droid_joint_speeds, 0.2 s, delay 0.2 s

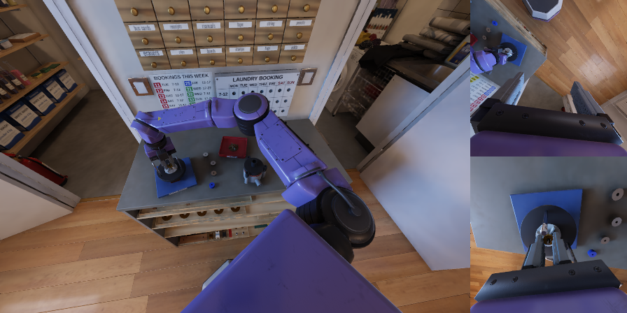R joints 101 18 68 70 79 92 31, 592 -89 99, 0 0 -100, -18 -98 0, 19. L joints 152 -1 14 47 43 -133 61, 539 171 484, 0 0 -100, 0 100 0, 94. Torso joints 779. Base. Head -40 50. Camera 108 -49 630, 49 -41 -77, -64 -77 0

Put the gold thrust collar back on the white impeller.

[0.00, 0.00, 0.00, 0.00, 0.00, 0.00, 0.00, 1.00, 0.00, 0.00, 0.00, 0.00, 0.00, 0.00, 0.00, 0.00, 0.000, 0.000, 0.000, 0.00, 0.00, 0.00]
